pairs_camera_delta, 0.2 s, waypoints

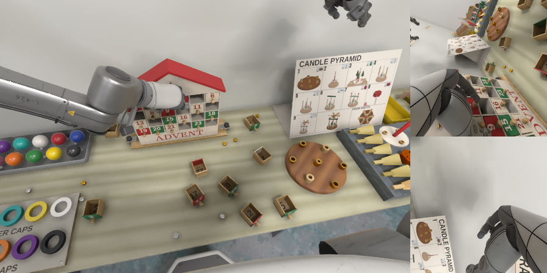R 357 -296 499, 64 21 74, -46 -67 59, 34, tips 13 16 134, 16 86 135, 7 47 80, -11 43 71. L -104 -87 623, -11 6 99, -98 17 -12, 34, tips 13 -15 134, 17 -85 135, 7 -47 80, -11 -43 71. Base. Camera 660, 0 -60 -80

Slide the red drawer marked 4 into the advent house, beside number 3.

R: position x=+0 y=+0 z=+1 grip=-1 thumb thumb_x=+0 thumb_y=+0 thumb_z=+0 index index_x=+0 index_y=+0 index_z=+0 middle middle_x=+0 middle_y=+0 middle_z=+0 ring ring_x=+0 ring_y=+0 ring_z=+0 | L: position x=-1 y=+7 z=-9 rotation rx=-0.1 ry=+0.0 rz=+0.0 grip=+4 thumb thumb_x=+0 thumb_y=+1 thumb_z=+0 index index_x=-2 index_y=-5 index_z=+0 middle middle_x=-1 middle_y=+0 middle_z=-1 ring ring_x=+0 ring_y=+0 ring_z=-1 | base forward=+0 left=+0 turn_left=+0.0
